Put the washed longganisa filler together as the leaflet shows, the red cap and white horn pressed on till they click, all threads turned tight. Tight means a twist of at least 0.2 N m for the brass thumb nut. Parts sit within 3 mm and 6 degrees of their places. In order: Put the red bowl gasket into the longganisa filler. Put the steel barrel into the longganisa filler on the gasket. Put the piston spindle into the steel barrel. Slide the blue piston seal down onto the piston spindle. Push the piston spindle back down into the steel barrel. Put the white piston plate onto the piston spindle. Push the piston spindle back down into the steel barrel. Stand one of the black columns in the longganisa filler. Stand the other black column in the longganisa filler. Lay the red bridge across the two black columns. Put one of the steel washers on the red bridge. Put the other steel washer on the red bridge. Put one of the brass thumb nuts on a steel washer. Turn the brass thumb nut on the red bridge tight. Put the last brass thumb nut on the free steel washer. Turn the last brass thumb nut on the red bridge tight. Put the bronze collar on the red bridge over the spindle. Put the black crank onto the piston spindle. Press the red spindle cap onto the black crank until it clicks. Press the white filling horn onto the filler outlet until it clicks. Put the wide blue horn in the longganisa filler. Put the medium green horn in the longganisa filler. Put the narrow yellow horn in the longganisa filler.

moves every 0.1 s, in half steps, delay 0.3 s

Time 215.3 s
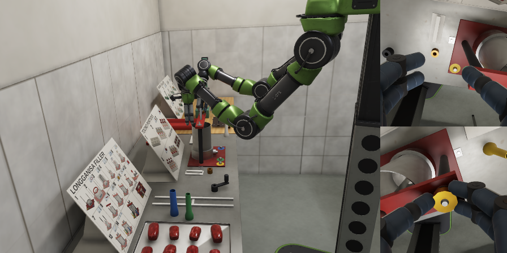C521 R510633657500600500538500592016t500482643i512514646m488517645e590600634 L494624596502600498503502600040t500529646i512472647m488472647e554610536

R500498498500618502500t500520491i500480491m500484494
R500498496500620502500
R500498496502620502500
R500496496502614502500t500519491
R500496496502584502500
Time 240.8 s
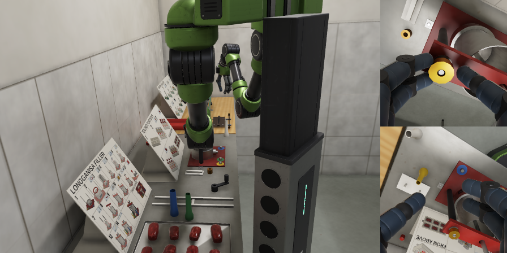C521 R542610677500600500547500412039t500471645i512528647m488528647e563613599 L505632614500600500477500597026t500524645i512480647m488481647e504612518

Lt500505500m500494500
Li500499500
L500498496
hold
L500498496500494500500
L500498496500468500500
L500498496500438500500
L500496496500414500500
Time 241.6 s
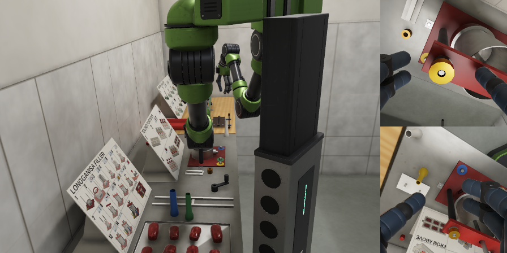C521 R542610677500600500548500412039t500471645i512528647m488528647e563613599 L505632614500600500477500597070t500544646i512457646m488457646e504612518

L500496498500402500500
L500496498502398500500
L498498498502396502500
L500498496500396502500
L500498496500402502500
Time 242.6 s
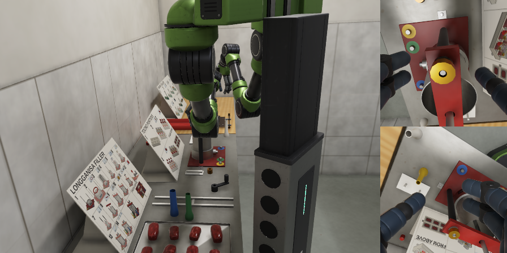C521 R542610677500600500547500412039t500471645i512528647m488528647e563613599 L505632613500600500404500527070t500544646i512457646m488457646e510605527

L510500494
L512500494
L512502494
L514502494
L516502494
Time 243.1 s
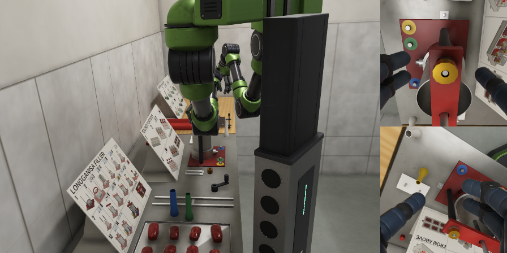C521 R542610677500600500548500412039t500471645i512528647m488528647e563613599 L506632613500600500402500520070t500544646i512457646m488457646e510604528

L518502494
L520502494
L526502506
L534500519
L544498521
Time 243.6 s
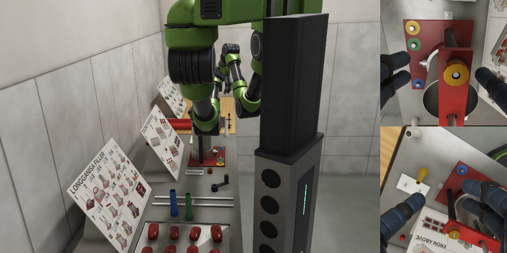C521 R542610677500600500547500412039t500471645i512528647m488528647e563613599 L509632613500600500402500520070t500544646i512457646m488457646e512604528

L550498513
L552498491
L548498471t500497500
L531498452t500496500
L509498442
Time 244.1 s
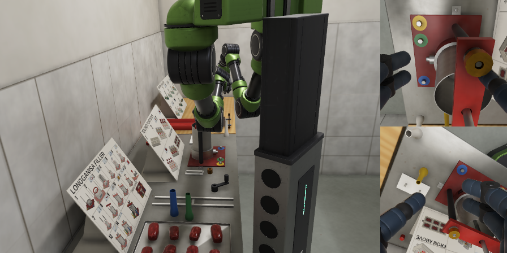C521 R542610677500600500548499412039t500471645i512528647m488528647e563613599 L515633616500600500402500520073t500547646i512457646m488457646e515601531

L481500444t500498500
L459500457
L446500481t500502500
L444500503t500504500
L456500525t500507500
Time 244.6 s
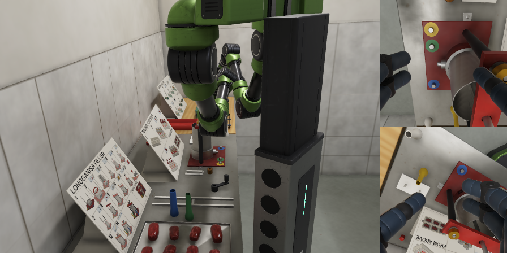C521 R542610677500600500547500412039t500471645i512528647m488528647e563613599 L521633609500600500402500521067t500541645i512457646m488457646e517605526

L469500542t500508500
L493498552t500508500
L515498552t500504500
L535498535t500501500
L546498513t500499500
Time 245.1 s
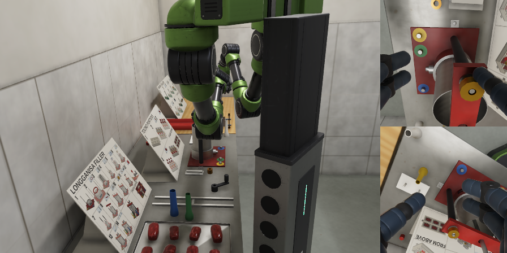C521 R542610677500600500548500412039t500471645i512528647m488528647e563613599 L512633608500600499402500519070t500544645i512457646m488457646e513606526

L548496487t500497500
L542496469
L527498454t500495500
L509500444t500495500
L481500444t500497500
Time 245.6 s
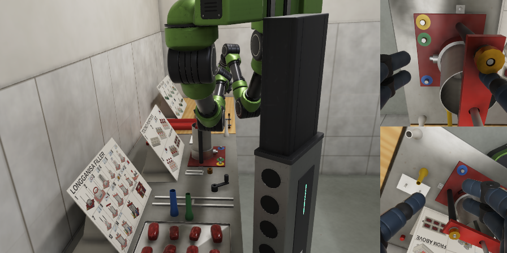C521 R542611677500600500547500412039t500471645i512528647m488528647e563613599 L518633616500600500402500520074t500548645i512457646m488457646e516600531

L459500455
L446500479t500502500
L444502501t500505500
L456502525
L467500542t500509501
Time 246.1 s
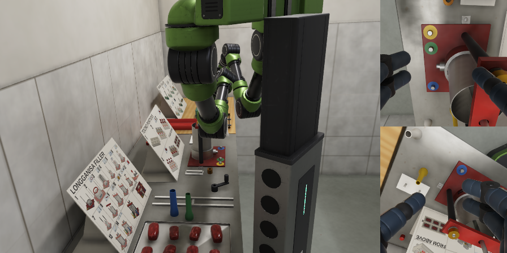C521 R542610677500600500547500412039t500471645i512528647m488528647e563613599 L518633607500600500402500520065t500539645i512457646m488457646e515607524

L483498550t500509501
L497498546t500505500
L502498528
Lt500498500
Lt500497500
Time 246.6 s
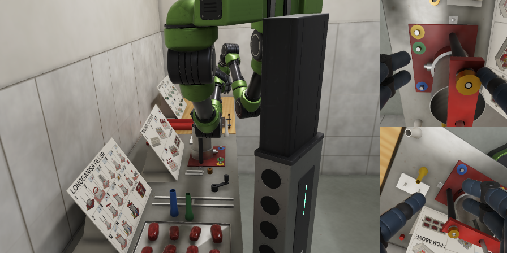C521 R542610677500600500548500412039t500471645i512528647m488528647e563613599 L511633611500600500402500519073t500547646i512457646m488457646e513604527

L498496496t500496500
hold
hold
hold
hold
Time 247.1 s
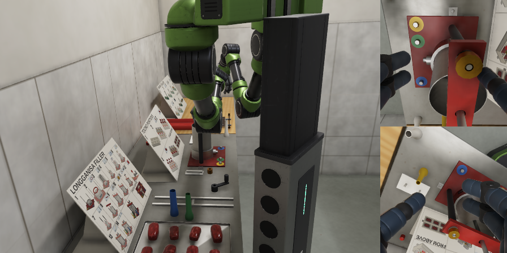C521 R542610677500600500547500412039t500471645i512528647m488528647e563613599 L512633615500600500402500520072t500545646i512457646m488457646e513602530

L510500500
L518500500
L534500503
L544500499
L548498487
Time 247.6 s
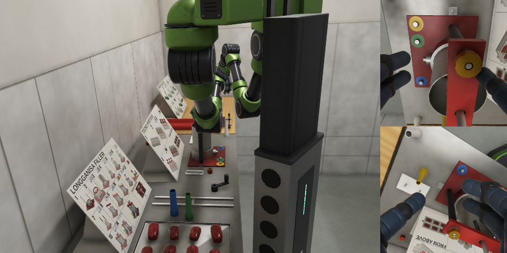C521 R542610677500600500547500412039t500471645i512528647m488528647e563613599 L512633615500600500402500520070t500544646i512457646m488457646e514601530

L546498469
L531498452
L509498442t500497500
L481500444
L459500457
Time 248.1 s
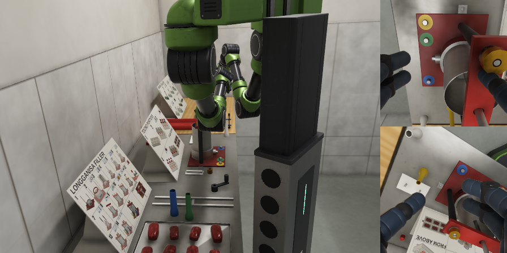C521 R542611677500600499547499412039t500471645i512528647m488528647e563613599 L520633614500600500402500520072t500546646i512457646m488457646e517602529

L446500481
L444502503t500504500
L456500525t500507500
L469500544t500508500
L493498552t500509500
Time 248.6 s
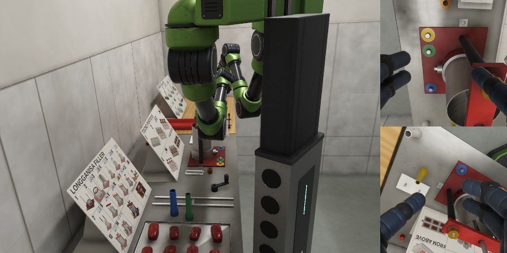C521 R542610677500600500547500412039t500471645i512528647m488528647e563613599 L516633606500600500402500520064t500538645i512457646m488457646e514607524

L515498550
L535498535
L546496513t500498500
L548496489t500497500
R498496494 L544496469t500496500
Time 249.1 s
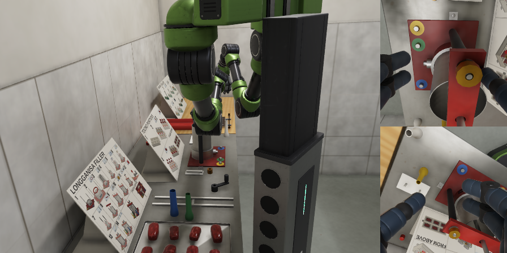C521 R542611677500600500548499412039t500471645i512528647m488528647e563613599 L512634613500600499402500519074t500547645i512457646m488457646e513603529

L527498454
L509500444
L481500446t500498500
L461500455
L446500479
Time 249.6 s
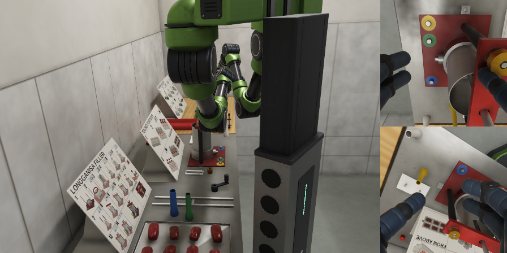C521 R542611677500600500547499412039t500471645i512528647m488528647e563613599 L521633614500600500402500521071t500545645i512457646m488457646e517602529

L444500501t500504500
L454500525t500507501
L467500544t500509501
L491498554t500510501
L515498552
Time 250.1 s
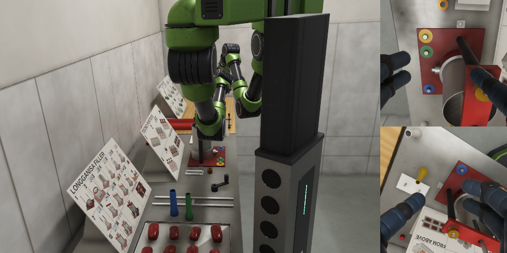C521 R542610677500600500548500412039t500471645i512528647m488528647e563613599 L515633606500600500402500520064t500537645i512457646m488457646e514607524

L535498535
L546498513t500498499
L548496487t500497499
L542496469
L527498454t500497500
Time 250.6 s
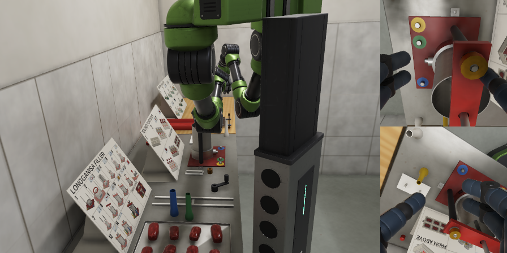C521 R542611678500600499548499412039t500471645i512528647m488528647e563613599 L514634615500600499402500520074t500548646i512457646m488457646e514601530

L507500446t500497500
L481500446
L461500455
L446500479
L444500501t500504501
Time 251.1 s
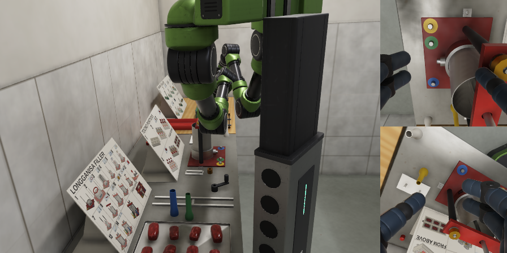C521 R542611677500600499547499412039t500471645i512528647m488528647e563613599 L521633611500600500402500521069t500542645i512457646m488457646e517603527

L454500525t500507501
L467500544t500509501
L483498550t500509500
L497498546t500504500
L502498528
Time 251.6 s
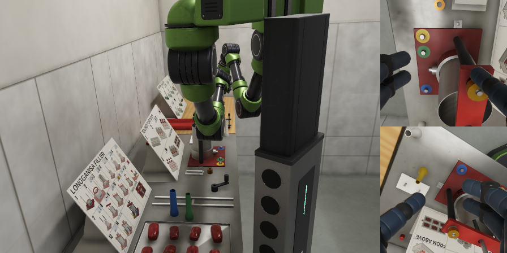C521 R542610677500600500548500412039t500471645i512528647m488528647e563613599 L513633607500600499402500519065t500539645i512457646m488457646e513607524

Lt500498500
Lt500497500
hold
Lt500498500
hold
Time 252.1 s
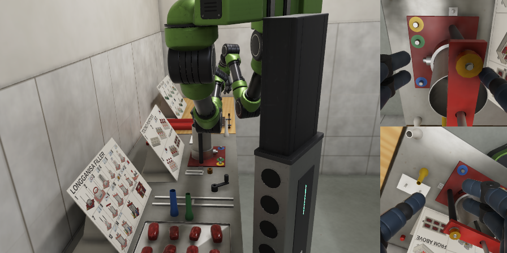C521 R542611678500600500547499412039t500471645i512528647m488528647e563613599 L512633615500600499402500520074t500548646i512457646m488457646e513602530

hold
hold
L492496494t500492500i500509500m500509500
L484496492t500488500i500512500m500512500
L474496490t500488499i500512500m500512500
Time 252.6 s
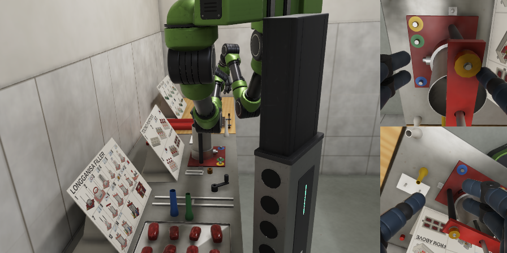C521 R542610677500600500548499412039t500471645i512528647m488528647e563613599 L511633615500600500402500520071t500545646i512457646m488457646e513602530

L472498490t500496500i500512500m500512500
L472498490t500498499i500501500m500501500
L474498492500496500500t500488498i500508499m500508499
L482496492500480500500t500477493i500514496m500514496
L490496494500466500500t500496500i500505500m500505500
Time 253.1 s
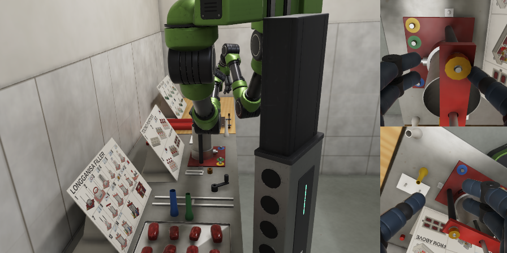C521 R542610677500600500547500412039t500471645i512528647m488528647e563613599 L508633614500600500402500520047t500534645i512469646m488469647e512603529

L496498496500466500500t500499502i500503501m500503501
Lt500507503i500501502m500501502
hold
Li500504500m500504500
Li500504500m500505500
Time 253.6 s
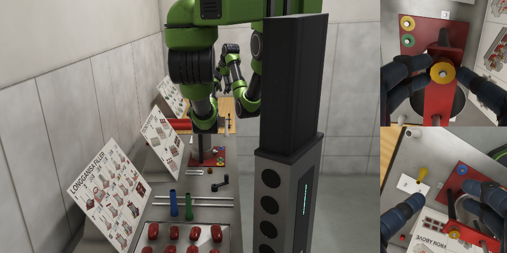C521 R542610677500600500548500412039t500471645i512528647m488528647e563613599 L505633613500600500400500505029t500524645i512478646m488478646e510602530

L500498496i500504500
Li500504500m500504500
Li500499500m500505500
Li500499500m500505500
Lt500495499i500505499m500503499
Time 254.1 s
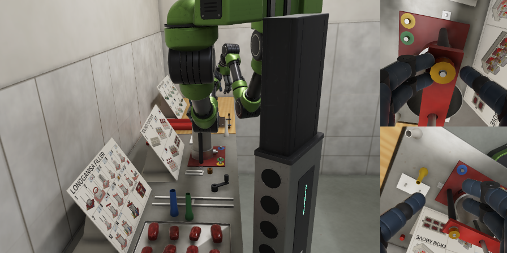C521 R542610677500600500547500412039t500471645i512528647m488528647e563613599 L505633613500600500400500502027t500526645i512482647m488483646e510601531

Lt500487496i500511496m500509496
Lt500478492i500518493m500516493
Lt500478490i500520491m500519491
L498498496502506500500t500479491i500521491m500520491
L498498496502536500500
L498498496502572500500
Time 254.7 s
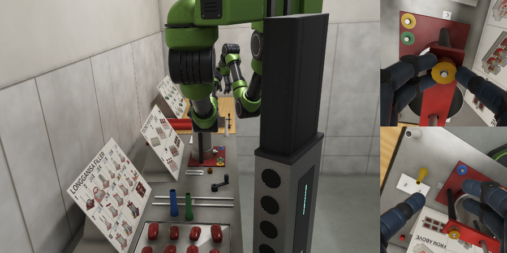C521 R542610677500600500547500412039t500471645i512528647m488528647e563613599 L505633613500600499400500503017t500520643i512485646m488487646e510601531

L498496498500600500500
L498498498500614500500i500521491m500518492
L498498498502618502500
L498498498502620502500
L498498498504622500500
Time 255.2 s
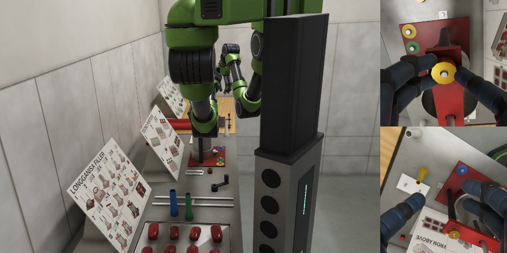C521 R542610677500600500548500412039t500471645i512528647m488528647e563613599 L505633613501600499411501545016t500519643i512485646m488488646e509607525

L498498500504616500500
L498496500504586500500
hold
hold
hold
